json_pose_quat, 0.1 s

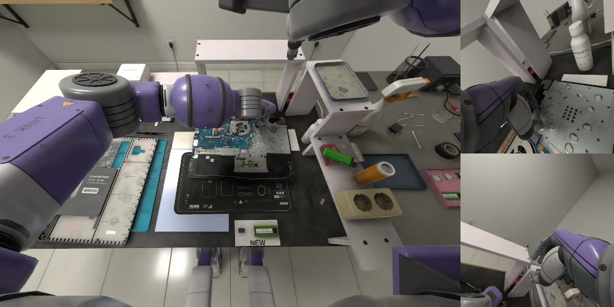R 481 -124 337, 38 -16 -91, 84 -34 42, 24, tips 15 28 124, 24 67 125, 6 66 125, -10 40 66. L 528 -126 26, 4 -4 -100, -80 60 -6, 0, tips 17 -37 106, 19 -52 107, 7 -44 66, -10 -42 59. Base. Head 0 63. Camera 165 0 500, 45 0 -89, 0 -100 0
{"right": {"position": [0.481, -0.124, 0.337], "rotation": [0.178, 0.810, 0.547, 0.117], "gripper": 0.024, "thumb": [0.015, 0.028, 0.124], "index": [0.024, 0.067, 0.125], "middle": [0.006, 0.066, 0.125], "ring": [-0.010, 0.040, 0.066]}, "left": {"position": [0.528, -0.126, 0.026], "rotation": [0.011, -0.447, 0.894, -0.026], "gripper": 0.000, "thumb": [0.017, -0.037, 0.106], "index": [0.019, -0.052, 0.107], "middle": [0.007, -0.044, 0.066], "ring": [-0.010, -0.042, 0.059]}, "base": [0.000, 0.000, 0.000], "head": [-0.001, 1.099]}

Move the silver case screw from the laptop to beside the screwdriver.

{"right": {"index": [0.024, 0.066, 0.125], "middle": [0.006, 0.067, 0.125]}, "left": {"position": [0.534, -0.121, 0.032], "rotation": [0.014, -0.482, 0.876, -0.021], "thumb": [0.018, -0.039, 0.105], "index": [0.019, -0.051, 0.106], "middle": [0.007, -0.044, 0.067]}, "head": [-0.002, 1.097]}
